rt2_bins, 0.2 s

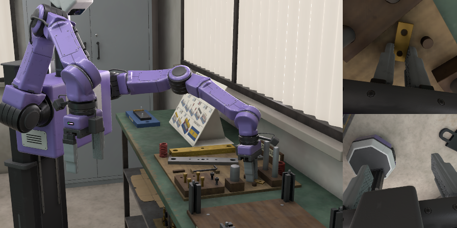R 416 -384 1022, 0 0 -100, 0 -100 0, 94. L 674 205 805, 11 -1 -99, -13 -99 -1, 20. Base. Camera 1057 -1215 1404, -43 87 -25, 90 44 0

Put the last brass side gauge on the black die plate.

0 128 128 128 128 128 128 0 127 129 146 128 128 128 255 128 128 128
